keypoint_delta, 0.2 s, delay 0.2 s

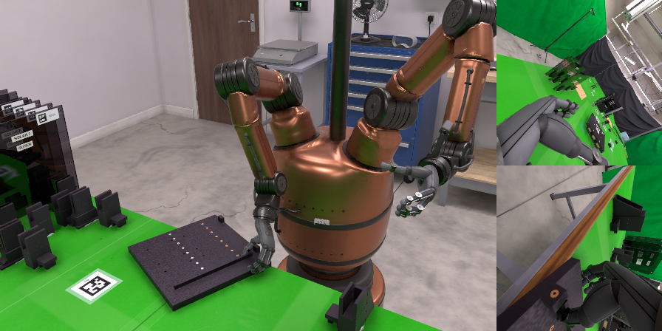R -23 747 996, -64 75 -18, 48 21 -85, 51, tips 12 6 105, 17 71 105, 4 70 105, -10 65 102. L 261 411 773, -96 -17 -20, -13 -36 92, 81, tips 13 10 103, 18 -89 104, 3 -89 105, -11 -90 102. Camera 768, -2 42 91, 100 4 0

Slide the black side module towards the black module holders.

R546501422517504541473498554t503536491i500478496m500487498r500500500 L500500500
